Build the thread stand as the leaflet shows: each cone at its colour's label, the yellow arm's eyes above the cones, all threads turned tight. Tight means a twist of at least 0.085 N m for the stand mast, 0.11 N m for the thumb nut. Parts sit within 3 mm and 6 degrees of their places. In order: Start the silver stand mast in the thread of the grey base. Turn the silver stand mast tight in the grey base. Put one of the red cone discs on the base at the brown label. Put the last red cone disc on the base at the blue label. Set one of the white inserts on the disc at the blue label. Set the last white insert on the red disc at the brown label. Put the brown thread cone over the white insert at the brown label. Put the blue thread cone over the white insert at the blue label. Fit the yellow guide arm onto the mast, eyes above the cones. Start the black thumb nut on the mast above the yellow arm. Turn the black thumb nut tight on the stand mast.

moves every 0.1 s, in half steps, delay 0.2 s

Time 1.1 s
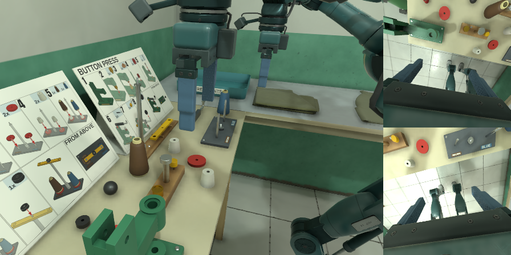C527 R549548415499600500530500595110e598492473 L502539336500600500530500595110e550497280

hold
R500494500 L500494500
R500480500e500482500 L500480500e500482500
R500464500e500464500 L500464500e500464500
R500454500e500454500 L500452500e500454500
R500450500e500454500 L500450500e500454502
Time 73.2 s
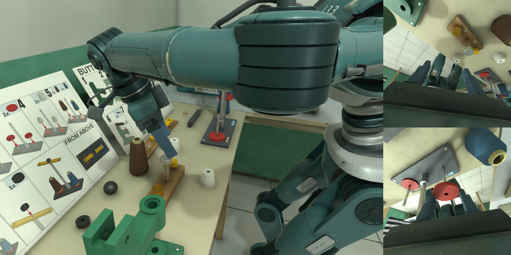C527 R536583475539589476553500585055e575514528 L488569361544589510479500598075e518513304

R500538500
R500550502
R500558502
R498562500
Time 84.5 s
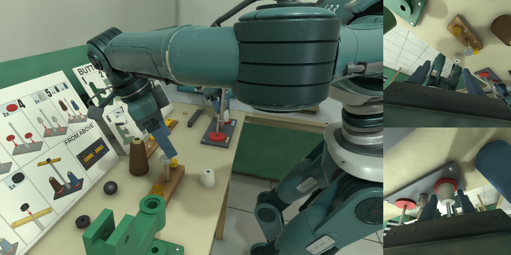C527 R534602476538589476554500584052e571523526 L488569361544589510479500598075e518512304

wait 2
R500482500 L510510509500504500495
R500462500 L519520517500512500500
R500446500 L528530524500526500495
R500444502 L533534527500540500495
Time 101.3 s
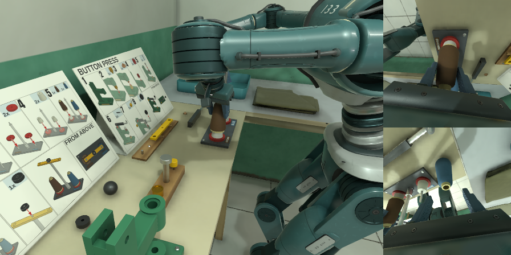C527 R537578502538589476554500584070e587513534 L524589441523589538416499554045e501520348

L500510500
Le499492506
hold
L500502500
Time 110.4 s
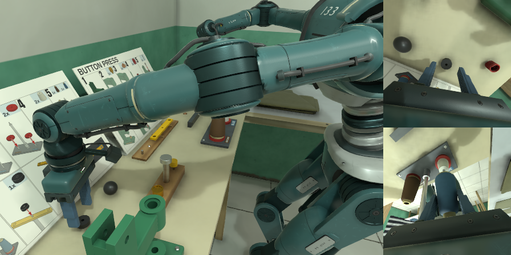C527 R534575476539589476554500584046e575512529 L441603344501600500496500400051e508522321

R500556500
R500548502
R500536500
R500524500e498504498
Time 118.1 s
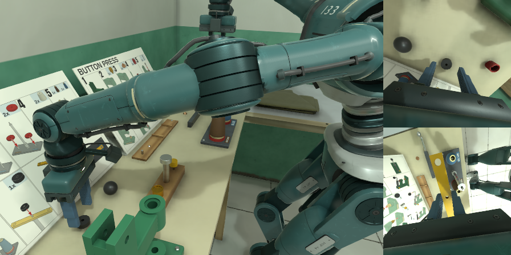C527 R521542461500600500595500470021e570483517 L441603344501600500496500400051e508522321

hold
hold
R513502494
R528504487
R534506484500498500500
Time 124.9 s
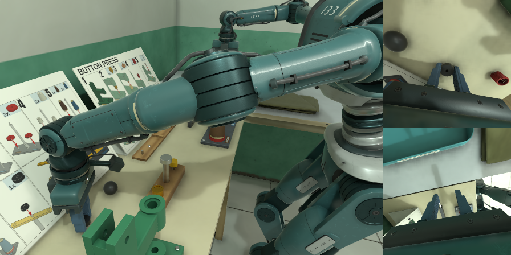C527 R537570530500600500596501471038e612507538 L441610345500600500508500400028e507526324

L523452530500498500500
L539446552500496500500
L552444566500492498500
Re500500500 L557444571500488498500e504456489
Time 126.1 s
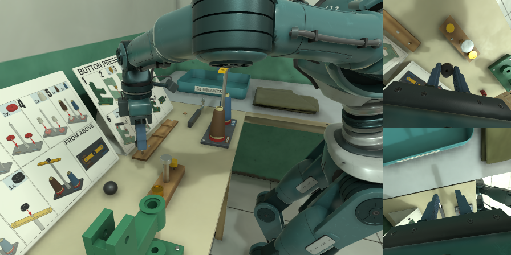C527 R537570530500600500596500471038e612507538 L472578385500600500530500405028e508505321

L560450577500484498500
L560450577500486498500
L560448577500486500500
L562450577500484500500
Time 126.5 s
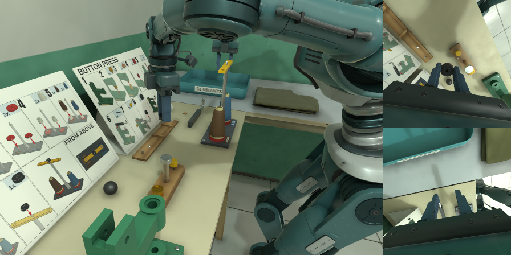C527 R537570530500600500596500471038e612507538 L485567401500600500540500409028e506498331

L562450577500484500500
L560450577502486498500e503462564
L559450575502486498500
L560448577500484500500
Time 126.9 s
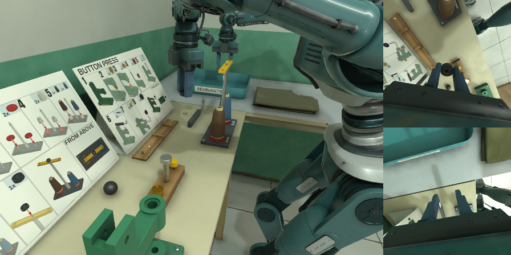C527 R537570530500600500596500471038e612507538 L498556418500600500551500414028e505490344

L560450577500484500500
L560450577500486500500
L560450577500486500500
L560450577502486500500
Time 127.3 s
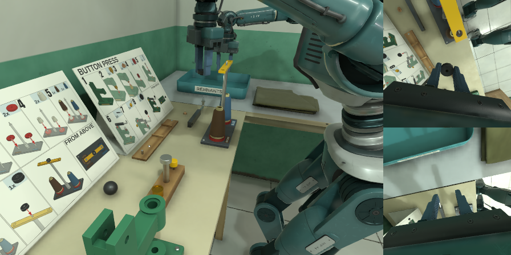C527 R537570530500600500596500471038e612507538 L511545435500600500560500420028e508483360

L560456577502488500500
L559466575500492500500
L549486563500494500500
L536506547
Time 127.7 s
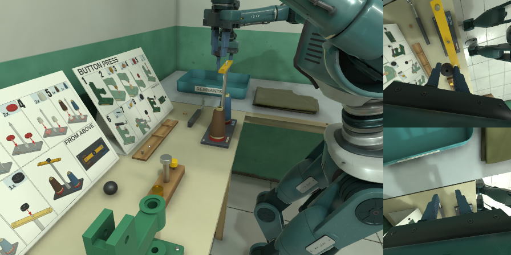C527 R537570530500600500596500471038e612507538 L524536451500600500567500426028e515478377

L520524525
L508532509
L500522502
hold
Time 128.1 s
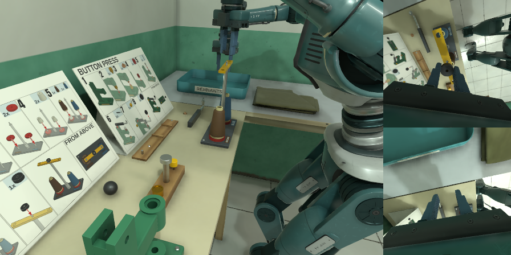C527 R537570530500600500596500471038e612507538 L529540458500600500568500427028e518479384

hold
hold
L500502498
L500508500
L500512500
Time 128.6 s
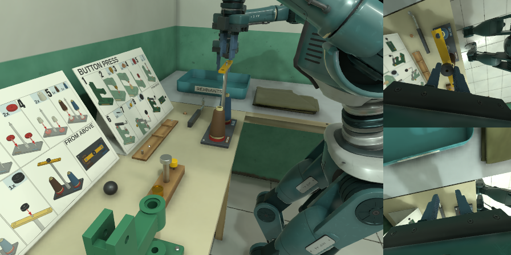C527 R537570530500600500596501471038e612507538 L529541458500600500568500427028e517480384

L500510500
L500510500
L500510500
L500510500
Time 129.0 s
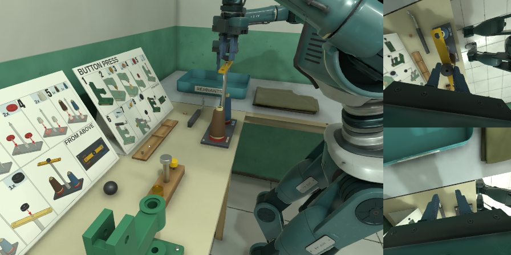C527 R537570530500600500596501471038e612507538 L529543458500600500568500427028e517480384

L498510500
L498510500
L498508500
L498506500
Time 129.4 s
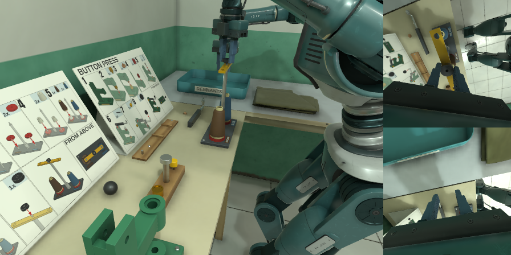C527 R537570530500600500596501471038e612507538 L529545458500600500568500427028e517481384

L498500500
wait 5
L498500498500524500500
L498500498500550502500
L498500500500576502500
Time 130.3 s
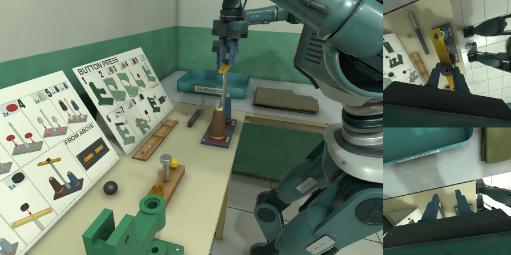C527 R538570530500600500596501471038e612507538 L529546458500600500567500425028e516482384

L498500500500596502500
L498500500500604502500
L496500501500604502500
L496500501502604502500
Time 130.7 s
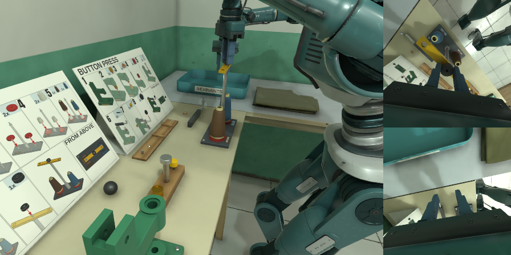C527 R537570530500600500596501471038e612507538 L530546458500600500512500401028e514486385

L498500500502604502500
L498500500502604502500
L498500500502606502500
L498500502502606502500
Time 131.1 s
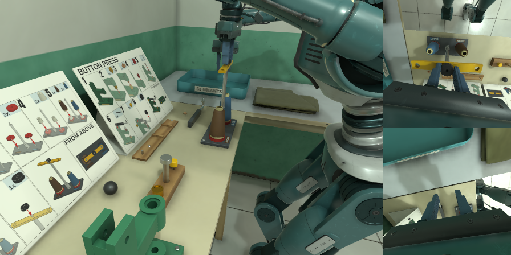C527 R537570530500600500596501471038e612507538 L529546458500600500439500421028e513491385

L498500502502606500500
L498500502502604500500
L498500502502604500500
L498500502502604500500
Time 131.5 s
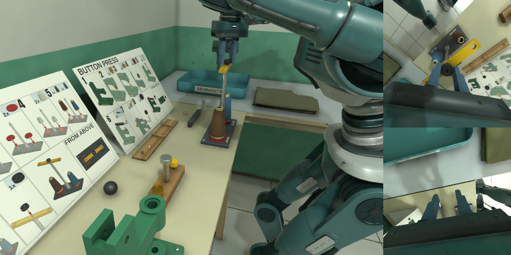C527 R537570530500600500596501471038e612507538 L529546458500600500401500487028e511495385

L498500502502604500500
L498500502502606500500
L500500502502606500500
L500500502502604500500
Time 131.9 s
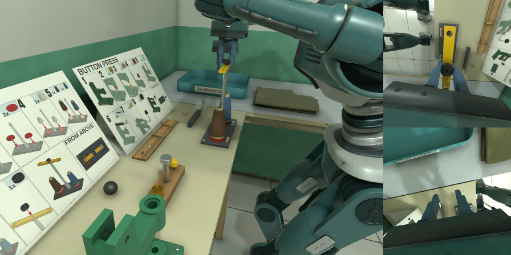C527 R537570530500600500596501471038e612507538 L529546458500600500421500561028e511498385

L500502500502604500500
L500502500502604500500
L500502500502606500500
L500502500502606500500
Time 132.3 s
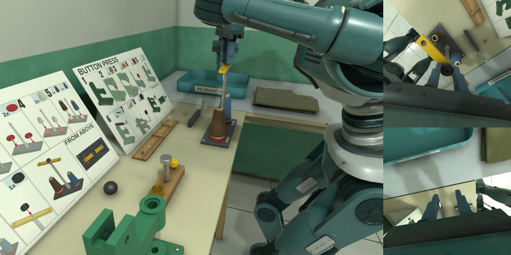C527 R537570530500600500596501471038e612507538 L529546458500600500486500599028e510501386

L500502500502606500500
L500502500502604500500
L500502500502604500500
L500502500502606500500
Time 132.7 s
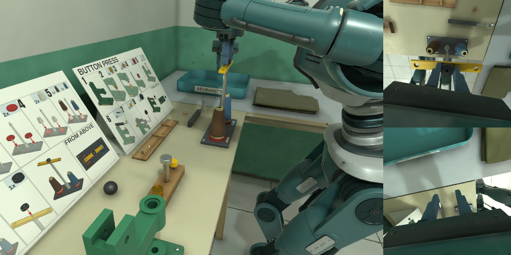C527 R537570530500600500596501471038e612507538 L529546458500600499561501580028e510503386

L500502500502602500500
L498502500500586500500
L498502498500564500500
L498502498500536500500
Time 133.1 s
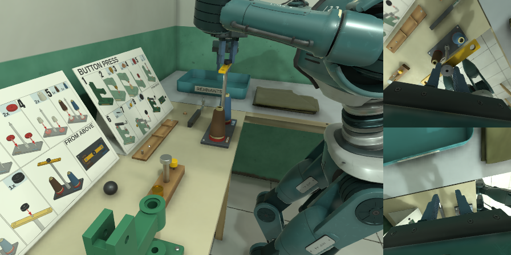C527 R537570530500600500596501471038e612507538 L529546458499600500599501516028e510504387

hold
hold
hold
L498502498500498500512
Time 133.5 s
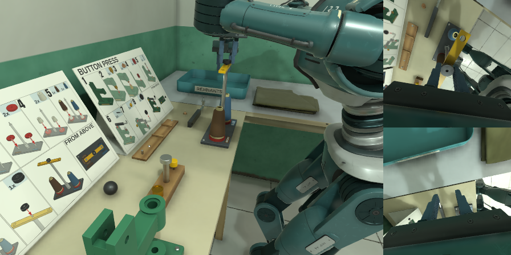C527 R538570530500600500596501471038e612507538 L529546458499600499600501493028e510505387

hold
hold
hold
L502496502500490500500
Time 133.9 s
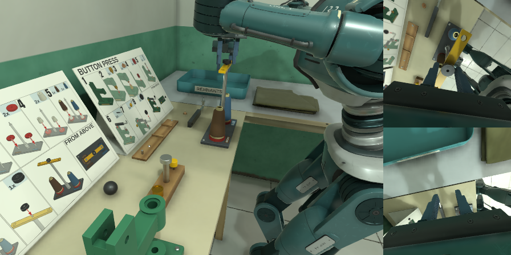C527 R537570530500600500596500471038e612507538 L529546458499600499600501494040e510505387

L500494502500476500500
L500494500500450500500
L500498500500420498500
L500500500500402498500
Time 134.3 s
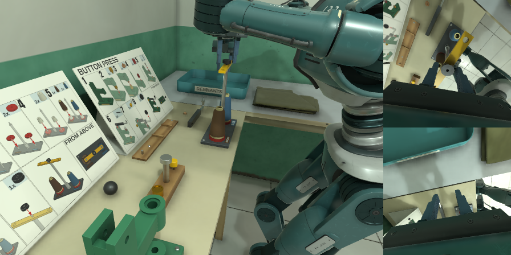C527 R537570530500600500596501471038e612507538 L529545458499600499599501514040e510504387

L500500500500398500500
L500500500500396500500
L500500500500394500500
L500500500500394500500
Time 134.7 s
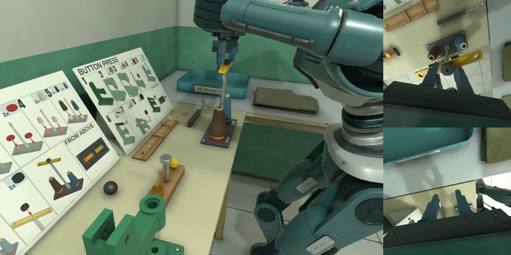C527 R537570530500600500596501471038e612507538 L529545458500600500563500578040e510502386

L500500500500396498500
L500500500500396498500
L500500500498396500500
L500500500498396500500
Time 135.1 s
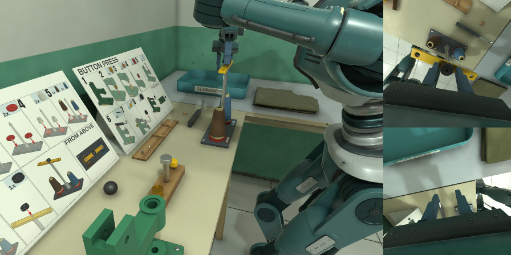C527 R537570530500600500596501471038e612507538 L529545458500600500490500600040e510500386

L500500500500396500500
L500500500500396500500
L500500500500394500500e503480495
L500500500500396500500
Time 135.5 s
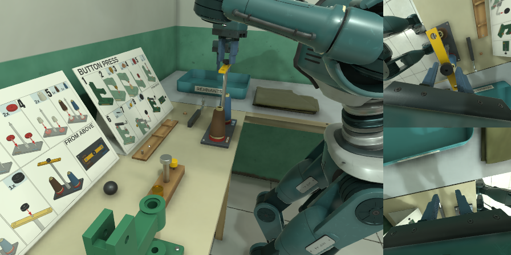C527 R537570530500600500596500471038e612507538 L529545458500600500423500564040e511498385

L500500500500396500500
L500500500500396500500
L500500500500396498500
L500500500500394500500
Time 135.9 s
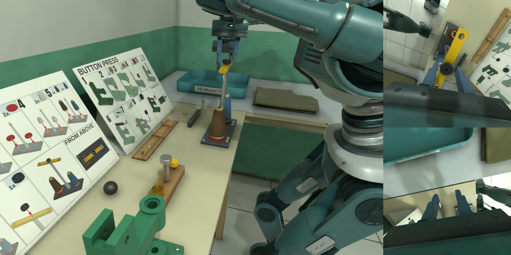C527 R537570530500600500596500471038e612507538 L529545458499600500400499491040e512494385

L500500500500394500500
L500500500500396500500
L500498500500396500500
L500500500500396498500
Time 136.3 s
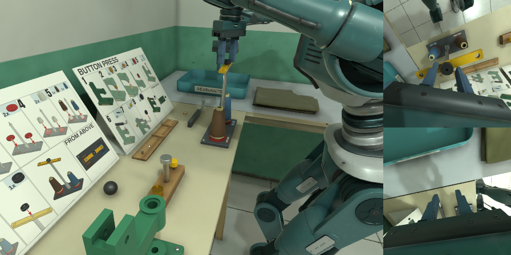C527 R537570530500600500596501471038e612507538 L529545458499600500436500423040e513490385

L500500500500396498500
L500500500498396500500
L500500500498396500500e514472502
L500500500500396500500
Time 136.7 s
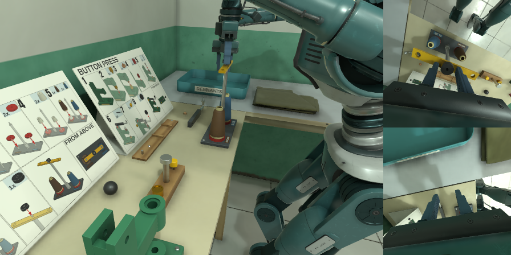C527 R537570530500600500596500471038e612507538 L529545458499600500508500400040e514486385

L500498500500396500500
L500500500500410500500
L500504500500436500500
L500506500500462498500
